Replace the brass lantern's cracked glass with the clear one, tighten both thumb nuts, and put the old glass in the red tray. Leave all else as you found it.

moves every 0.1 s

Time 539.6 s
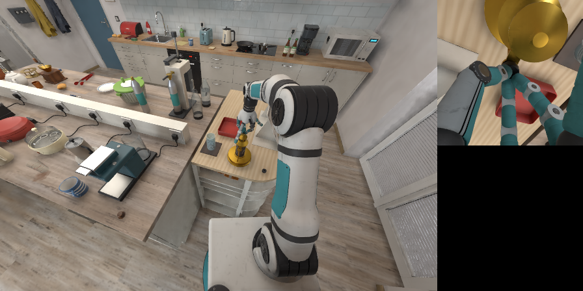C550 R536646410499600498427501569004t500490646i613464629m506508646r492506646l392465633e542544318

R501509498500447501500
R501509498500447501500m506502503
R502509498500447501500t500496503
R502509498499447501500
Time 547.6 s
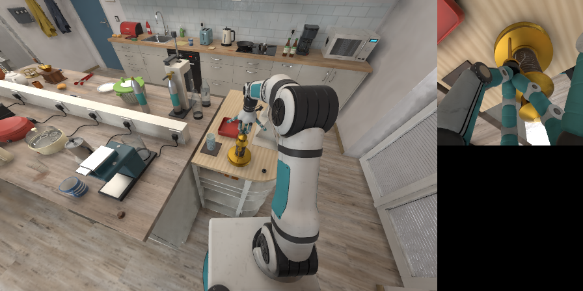C550 R536646410499600498475498403002t500492645i611464631m506508646r493507646l390464631e542544317

R501497499
R501496499500496500500
Ri502500498l498500498
Rt500499500m499500500r501501500
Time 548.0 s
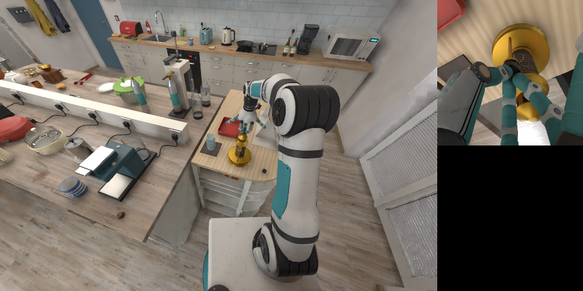C550 R536645409499600498482498402004t500490646i611464631m507508647r493507646l390464631e542543316

R501498498500500500500
Ri503499497l496499496
R501499499500501500500l496499496
R501500499500518500500
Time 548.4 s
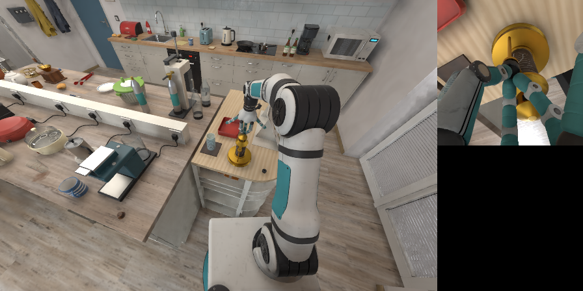C550 R536645409499600498478497403006t500490646i611464631m507509647r493508647l390464632e542543316

R502500499500539499500
R502499499500549499500l498499497
R501499499500551499500
R501499499499552499500
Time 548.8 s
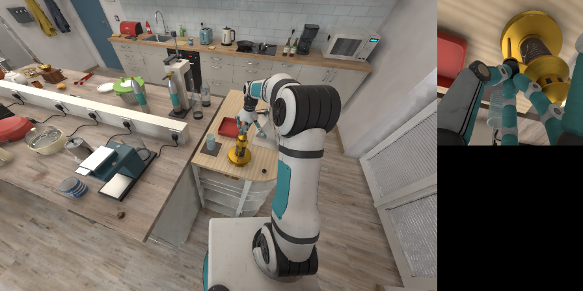C550 R537645409499600498418498443006t500490646i611464631m507509647r493508647l391465633e542543316

R501500499499552499500l498499498
R501499499500552499500l498499498
R501499498500552499500
R501499498499552499500l496499496
